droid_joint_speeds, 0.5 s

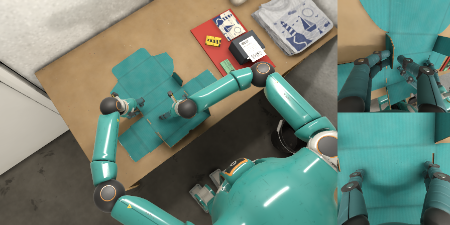R joints 89 32 -77 95 -123 82 -7, 518 -7 19, 35 -2 -94, 2 -100 3, 126, tips 0 -75 145, 12 74 147, -12 73 147. L joints 96 50 -85 68 -65 64 -57, 601 129 71, 1 -38 -92, 4 -92 38, 15, tips 0 17 145, 12 -15 146, -12 -16 147. Torso joints 449. Base. Camera 289 199 1112, 20 -15 -97, -61 -79 0

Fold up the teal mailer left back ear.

[0.00, 0.00, 0.00, 0.00, 0.00, 0.00, 0.00, 0.07, 0.000, 0.000, 0.000, 0.000, 0.000, 0.000, 0.000, 0.003, 0.000, 0.22, -0.36, -0.27, -0.27, -0.30, 0.27, 0.25, 1.00, 0.000, -0.012, 0.000, 0.000, 0.014, 0.000, 0.000, 0.016, 0.000, 0.000, 0.000, 0.000, 0.000]
